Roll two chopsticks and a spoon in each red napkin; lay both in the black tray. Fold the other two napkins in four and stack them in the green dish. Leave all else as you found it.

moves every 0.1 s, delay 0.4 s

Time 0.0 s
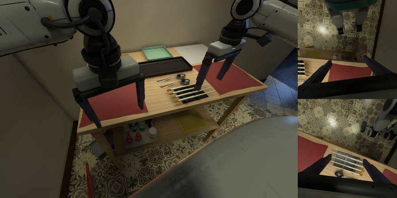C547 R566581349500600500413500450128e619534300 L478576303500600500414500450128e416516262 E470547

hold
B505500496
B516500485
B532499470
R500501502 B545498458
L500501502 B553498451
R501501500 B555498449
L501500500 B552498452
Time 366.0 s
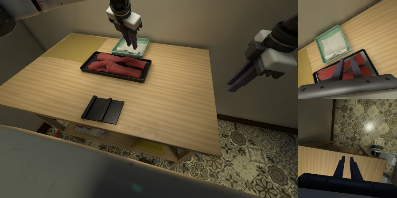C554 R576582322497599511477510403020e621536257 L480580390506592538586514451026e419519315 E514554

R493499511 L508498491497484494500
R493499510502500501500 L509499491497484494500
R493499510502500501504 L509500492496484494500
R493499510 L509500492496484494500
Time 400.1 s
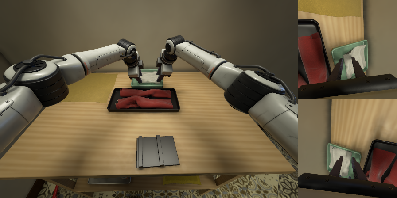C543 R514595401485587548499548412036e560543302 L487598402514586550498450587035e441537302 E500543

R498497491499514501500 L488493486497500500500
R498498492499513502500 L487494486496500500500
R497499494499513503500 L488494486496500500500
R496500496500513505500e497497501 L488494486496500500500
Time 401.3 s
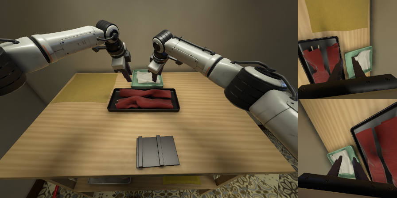C543 R511592394498587550442540428042e559542302 L472587385514592536497464593035e421528299 E500543

R495500500500512507500 L489495484496500500503
R495500500501512507500 L490497483495500501500
R496501501501512507503 L491498482495500502504
R495501501501511507500 L492498481496500502500
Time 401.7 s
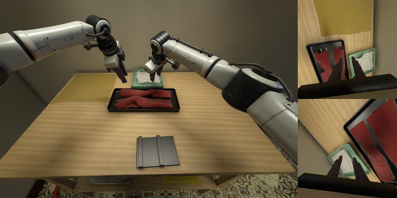C543 R509592395498586551426533441042e557543302 L467584379514594532498468595035e414526297 E500543

R495500501501511507500 L492499481496499502500
R495500501501512507500 L492499481495499502500
R495501501501512507500 L493498481495500502503
R495502502501512507500 L493498481496500502500
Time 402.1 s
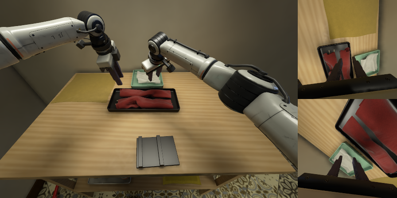C543 R507592395498585552414525456042e556544302 L463583371512596526498474597039e409524294 E500543

R495503503501512507500 L493499481496500502500
R494506506501512507500 L492499481495499502500
R493508509501511508500 L492499481495499502503
R493510510502511508500 L493498482496500502500
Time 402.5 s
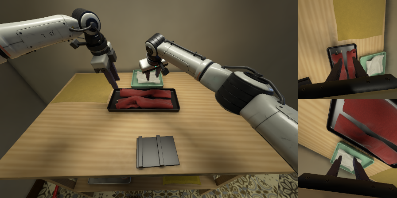C543 R504593396498584554405516472045e554544302 L460582363509598520498480598042e406523292 E500543

R493511511502510507500 L494498483496500502500
R494509509501507505500 L495499487
R496505506501505503500 L497500492498500501500
Le500497499
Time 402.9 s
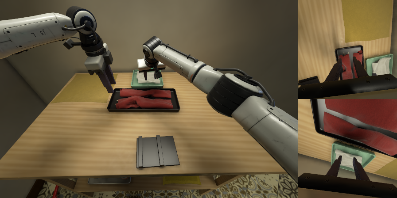C543 R502596399498583556401505490045e547546301 L457582355506599514498486599045e402522290 E500543

R500501501 L500500499499500500500
hold
R500500500
hold
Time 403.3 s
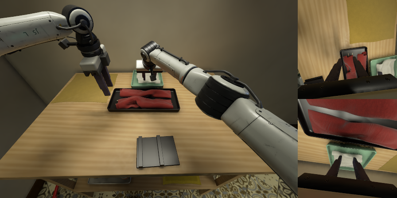C543 R500599402498582557400499498045e541545300 L455581351505599511498489599045e401521289 E500543

hold
R500501501501500500500
R500502503
R501503505503500500500
R500503506505500500500
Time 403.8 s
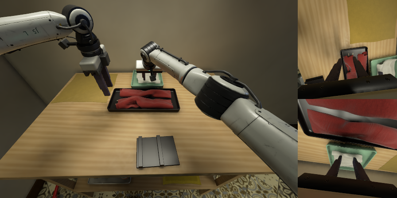C543 R500599402498582557400500498045e541545300 L455581351505599510498490599045e401521289 E500543

R501505507505500500500
R500505508505500500500
R501505508505500500500
R501506507505500500500
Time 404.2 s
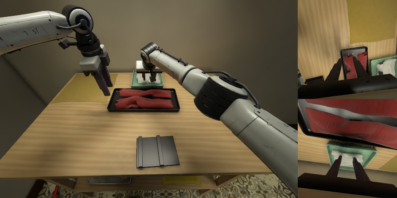C543 R500599403498581559400500498045e541546300 L455581351505599510498490599045e401521289 E500543

R500508505504500500500
R499509503
R499508501
R500506501
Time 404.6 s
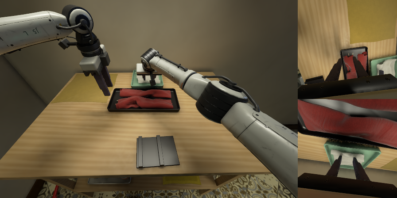C543 R500601406498576565400500498045e543549300 L455581351505599510498490599045e401521289 E500543

hold
hold
hold
hold
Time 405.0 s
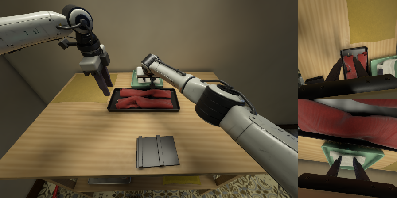C543 R500605408498574567400500498045e542551299 L455581351505599510498490599045e401521289 E500543

R500501500
hold
R500502500
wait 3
R500501499
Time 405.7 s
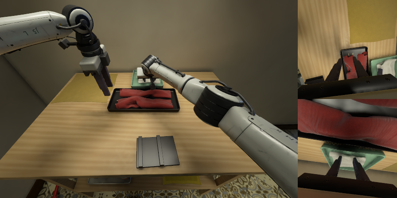C543 R500606408498574567400500498045e541552299 L455581351505599510498490599045e401521289 E500543

hold
hold
hold
R500501501500500500492
R500502501
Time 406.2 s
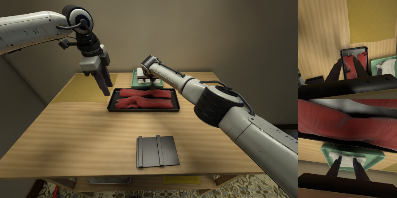C543 R500606408498574568400500498045e542552299 L455581351505599510498490599045e401521289 E500543

R500502500
hold
hold
R500503500
R500503500499501500495
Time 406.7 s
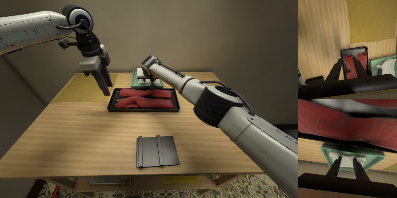C543 R500606408498574568400500498037e542552299 L455581351505599510498490599045e401521289 E500543

hold
R500503499
hold
R501503500500500500494
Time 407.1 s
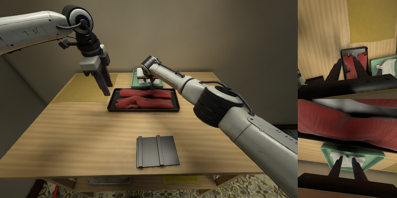C543 R500606408499574568400500498032e541552299 L455581351505599510498490599045e401521289 E500543

hold
hold
R500504499
R500504499499500500494
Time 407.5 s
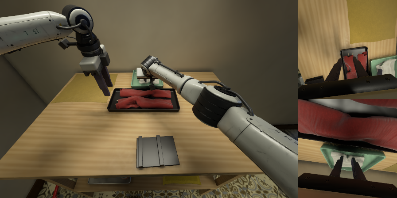C543 R500606408499573568400500498027e541552299 L455581351505599510498490599045e401521289 E500543

hold
hold
hold
R500504500499500500493
hold
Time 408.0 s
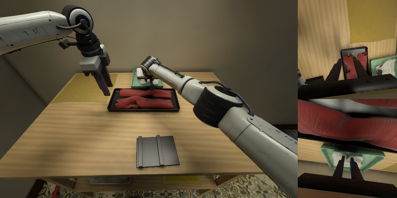C543 R500606408499573568400500498021e541552299 L455581351505599510498490599045e401521289 E500543

hold
hold
R501504499499500500495
hold
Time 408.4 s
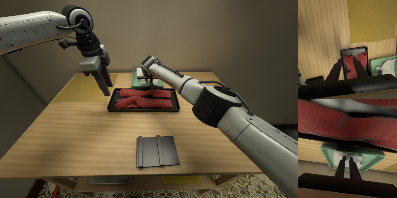C543 R500606408499574568400500498015e541552299 L455581351505599510498490599045e401521289 E500543

hold
R501505500
R501505500500500500495
R501504499
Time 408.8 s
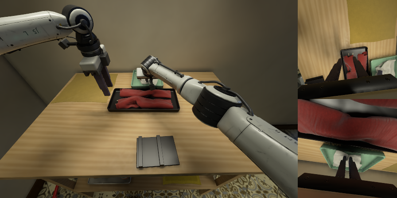C543 R500606408499574568400500498012e541552299 L455581351505599510498490599045e401521289 E500543

R502504499
hold
hold
hold
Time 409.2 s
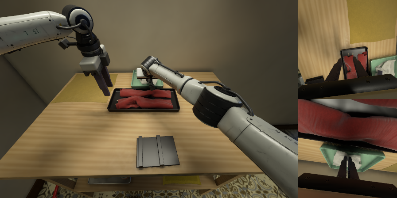C543 R500606408498573568400500498006e541552299 L455581351505599510498490599045e401521289 E500543

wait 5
R501503500
hold
R501504499
hold
hold
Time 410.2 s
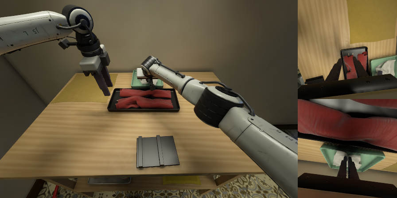C543 R500606408498573568400500498006e542552299 L455581351505599510498490599045e401521289 E500543

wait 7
R501503500
hold
R501504500
hold
hold
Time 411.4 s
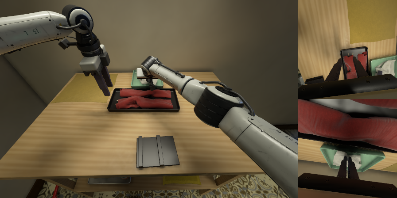C543 R500606408498573568400500498006e542552299 L455581351505599510498490599045e401521289 E500543

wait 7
R501503499
hold
R501504500
hold
hold
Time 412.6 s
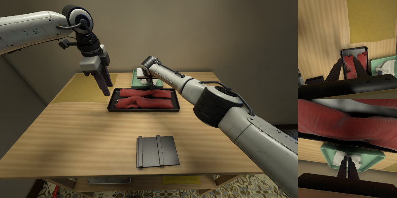C543 R500606408498573568400500498006e541552299 L455581351505599510498490599045e401521289 E500543

hold
hold
hold
hold
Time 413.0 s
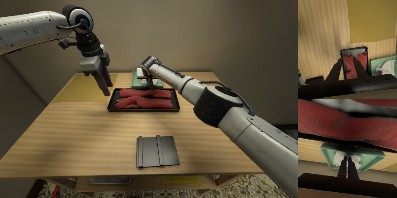C543 R500606408498573568400500498006e541552299 L455581351505599510498490599045e401521289 E500543

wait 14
R501501500
R501502500
hold
R501503499499500500490
hold
hold
hold
hold
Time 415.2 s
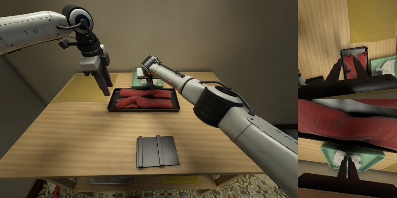C543 R500606408498573568400500498006e541552299 L455581351505599510498490599045e401521289 E500543

hold
R500498500
R501493500
R500484500
R500477501499501500500
R500473501
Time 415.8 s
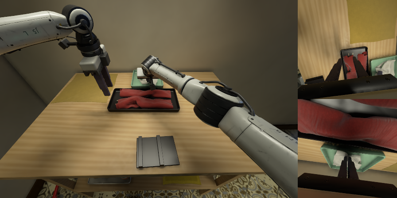C543 R500606408498574568400500498004e542552299 L455581351505599510498490599045e401521289 E500543

R501472501498500499500
R502471501
R501471501
R502472501
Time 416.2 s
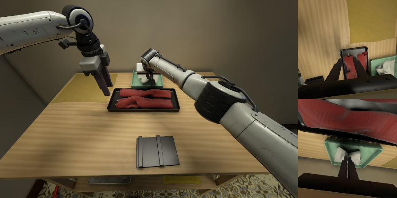C543 R500597408499575567400500499004e541547300 L455581351505599510498490599045e401521289 E500543

R503472501
R504472502
R504472502
R503473501
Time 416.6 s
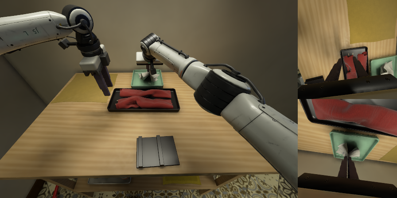C543 R501584408499576566400501498004e539540299 L455581351505599510498490599045e401521289 E500543

R505474501
R509476500
R512480498499500500500
R518484497498500500500
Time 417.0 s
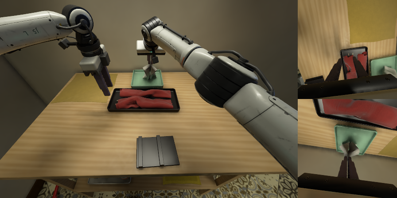C543 R502574409499576566400501498004e538534299 L455581351505599510498490599045e401521289 E500543

R521488495496500500500
R524491494495500500500
R525493493496500500500
R527494493496500500500
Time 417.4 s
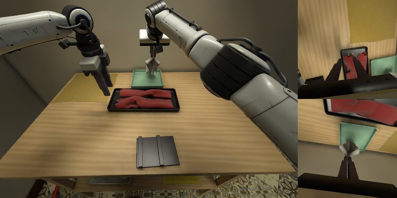C543 R508563408499576564400501498004e541528299 L455581351505599510498490599045e401521289 E500543

R528494493495500500500e522495501
R526493492495500500500e520494500
R526493492496500500500e520497501
R526496491495500500500e520497499
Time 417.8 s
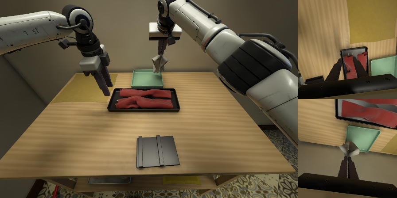C543 R519560406499580559400501498004e551528301 L455581351505599510498490599045e401521289 E500543

R526498489495501500500e520498500
R525499487494500500500
R524501485493500500500
R523502483492500500500
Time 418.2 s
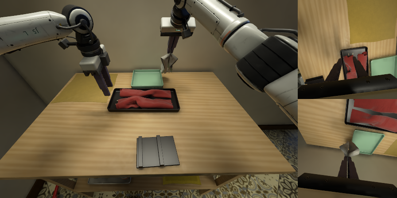C543 R530557402499584554400500498004e560526302 L455581351505599510498490599045e401521289 E500543

R523503482492500499500
R523504482492500499500
R523504481492500500500
R523504481492500500500
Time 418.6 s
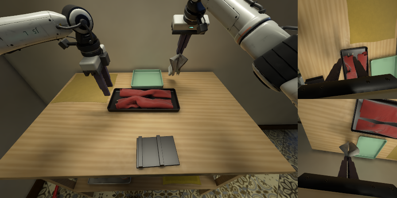C543 R541557396499589545400500498004e568526301 L455581351505599510498490599045e401521289 E500543

R523504481492500500500
R522504481492500500500
R522504481492500500500
R521505480492500500500
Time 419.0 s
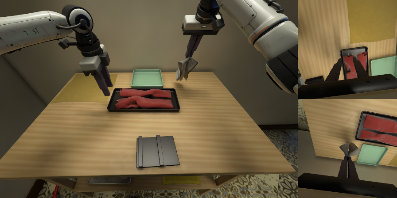C543 R551559388500594535400501498004e576527300 L455581351505599510498490599045e401521289 E500543

R518507479492500500500
R515508479491500499500
R511509479490500499500
R506507483492501500500
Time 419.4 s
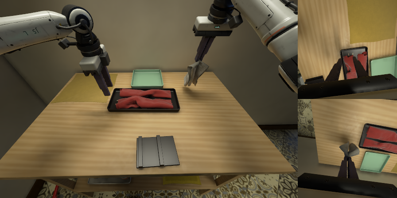C543 R561561379500597524400500498004e582528299 L455581351505599510498490599045e401521289 E500543

R503505489495500500500
R501502495
R500501498
hold
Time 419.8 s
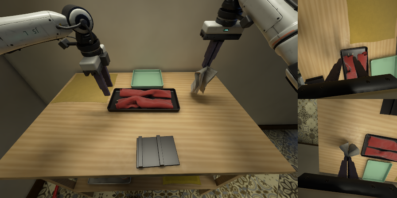C543 R566564371500599512400500498004e585530298 L455581351505599510498490599045e401521289 E500543

hold
hold
E496500
E477503
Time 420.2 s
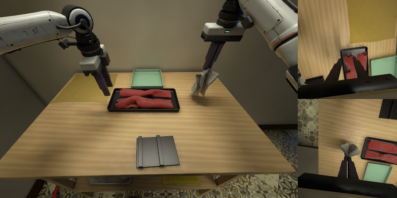C543 R566565369501600510400501498004e585530298 L455581351505599510498490599045e401521289 E500543

E449507
E428510
E426510
E448507
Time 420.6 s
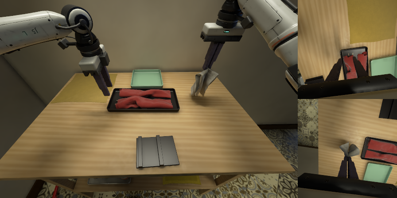C543 R562565371500600510400501495004e584530300 L452581350505599510495490599045e399521287 E499543

hold
hold
hold
hold
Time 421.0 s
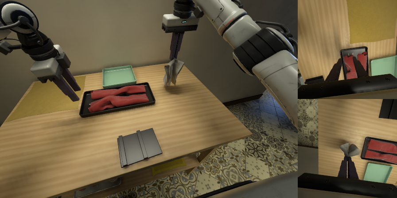C545 R520564383497600509406501467004e560529321 L420580332502599511467490594045e387520256 E482545

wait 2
R502503499
R504506498
R507511496501500501500e521507500
R509514493502501502500e531509499
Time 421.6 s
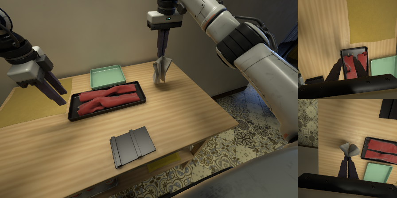C546 R514564384497600509407501464004e557529323 L417580329501599511464490593045e387520252 E480546

R509514489503501502500e533510498
R508513486503500502500e534510495
R507513483503499502500e531511495
R507512482503500502500e529511494
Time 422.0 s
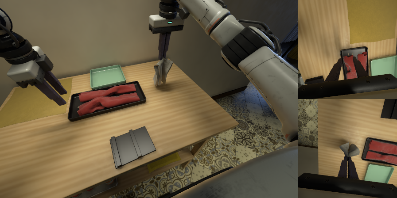C546 R517568382496599512407501464004e565532323 L417580329501599511464490593045e387520252 E480546

R507512482504500502500e527512492
R507513483504500501500
R507512483504500502500
R506512483504500502500
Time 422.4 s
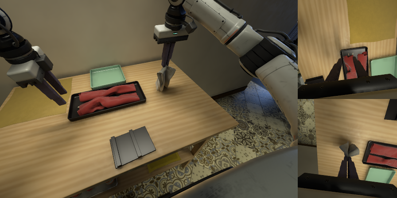C546 R520573376494598517407500464004e576536322 L417580329501599511464490593045e387520252 E480546

R507512483504500502500
R506513483504500502500
R506514483504500502500
R506514484504500501500
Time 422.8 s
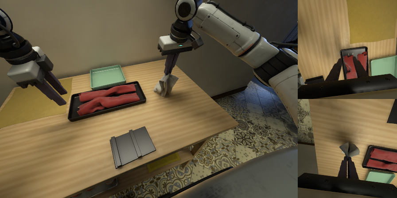C546 R523579369491597524407500464004e588541318 L417581329501599511464490593045e387520252 E480546

R506515485504500501500
R506516486504500502500
R506516485504500502500
R506515485505500502500
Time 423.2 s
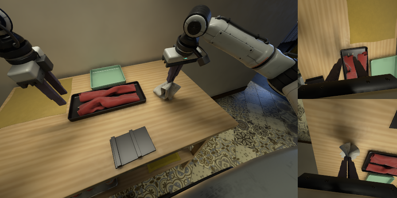C546 R526585361488594531407500464004e599546312 L417581329501599511464490593045e386520252 E480546

R505516485505499502500
R505516486504500502500
R505517487504500502500
R505517487505500502500
